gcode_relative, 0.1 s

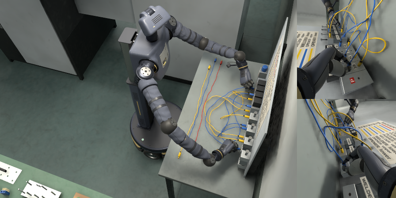R 669 -353 48, 71 31 -63, 3 88 47, 1, tips 14 35 124, 18 57 126, 7 45 63, -10 43 56, -22 42 51. L 681 75 107, 69 -4 -73, 6 100 0, 0, tips 16 -36 124, 17 -58 126, 7 -45 63, -10 -43 57, -22 -42 51. Base. Camera 582 -1163 1689, -27 50 -82, 94 34 -11

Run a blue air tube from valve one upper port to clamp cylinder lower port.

T1 G91 G1 X1.1 Y0.4 Z-0.1 A0.0 B0.0 C0.0 S0.0
T1 M100 (thumb) 1.5 0.1 -0.4
T1 M100 (index) 0.1 0.0 -1.0
T2 G91 G1 X1.5 Y0.1 Z0.3 A0.0 B0.0 C0.0 S0.0
T2 M100 (thumb) -0.1 -2.1 -1.1
T2 M100 (index) 0.0 2.2 -1.1
